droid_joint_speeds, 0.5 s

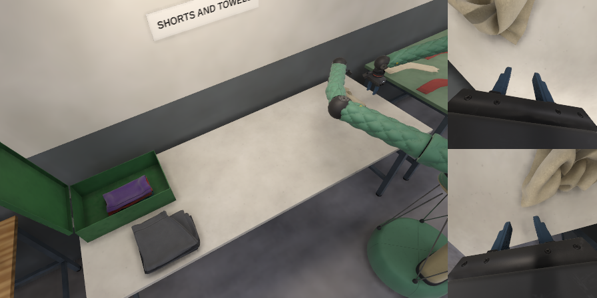R joints 107 34 -118 96 -78 70 -27, 830 -141 144, 0 0 -100, 99 -11 0, 45. L joints 92 22 -99 69 -86 83 -77, 965 71 144, 0 1 -100, -83 56 1, 45. Torso joints 677. Base. Camera -95 1289 1317, 63 -22 -75, -44 -89 -11

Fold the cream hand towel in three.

[0.02, 0.05, -0.06, 0.02, 0.00, -0.04, 0.30, 0.59, -0.02, -0.09, 0.01, -0.10, -0.01, 0.00, -0.44, 0.59, 0.001, 0.000, 0.000, 0.000]
